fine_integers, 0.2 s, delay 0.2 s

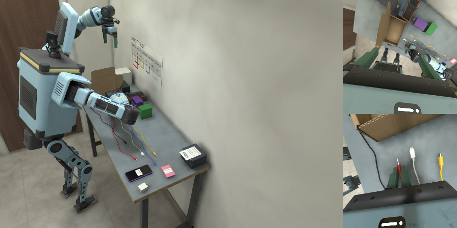R 313 -149 882, 9 32 -94, 96 -26 0, 9. L 429 -48 1367, 0 0 -100, 0 -100 0, 110. Base. Camera -460 -1399 1907, 63 53 -57, 68 -73 7
31268,-14865,88233,-23124,-17635,-3976,919,42929,-4795,136689,-31407,-10,-23,11000,0,0,0

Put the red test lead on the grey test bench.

31366,-14830,87718,-23146,-17627,-4006,0,42880,-4761,136742,-31408,-9,-27,11000,-14,12,0
